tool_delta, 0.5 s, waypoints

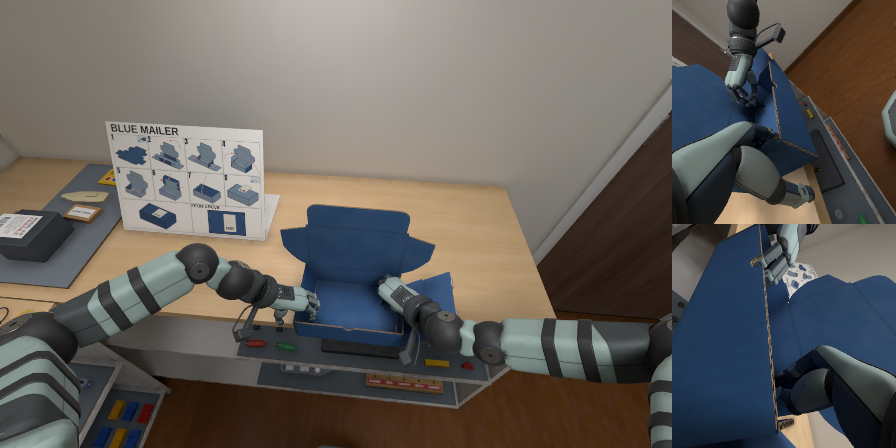R 119 655 355, 2 88 48, -69 -33 64, 0, tips 10 35 103, 17 43 106, 4 45 105, -10 48 103. L -89 664 303, -1 100 -1, -98 -1 -21, 55, tips 13 -4 105, 18 -70 105, 4 -75 105, -11 -81 102. Base. Head 6 49. Camera 1512, 0 75 66, 100 0 0

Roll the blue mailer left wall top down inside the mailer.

R504495510501501499500t507528485i498479489m500492496r501495498 L466491503499500531495t500494500i499498500m500500501r500501500 B500500500
